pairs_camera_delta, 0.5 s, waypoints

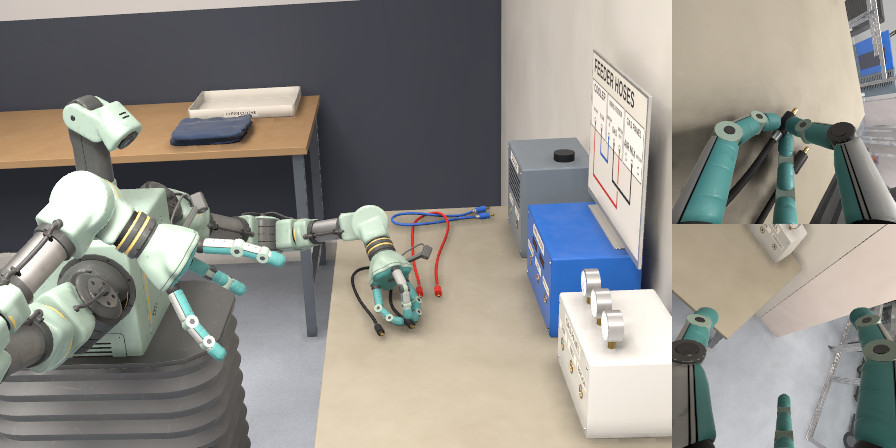R -125 101 1227, 82 53 23, 20 12 -97, 142, tips 0 -82 147, 71 41 147, -71 41 147. L 143 189 1853, 29 80 -52, 13 -57 -81, 10, tips 0 11 144, 13 -5 146, -13 -5 145. Base. Camera 880, -6 -93 -36

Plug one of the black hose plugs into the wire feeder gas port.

R: position x=+0 y=+0 z=+0 | L: position x=+43 y=-38 z=+8 rotation rx=-5.5 ry=-18.6 rz=-3.2 grip=-10 thumb thumb_x=+0 thumb_y=-2 thumb_z=-1 index index_x=-12 index_y=+3 index_z=-5 middle middle_x=+12 middle_y=+3 middle_z=-5 | base forward=+0 left=+0 turn_left=+0.0
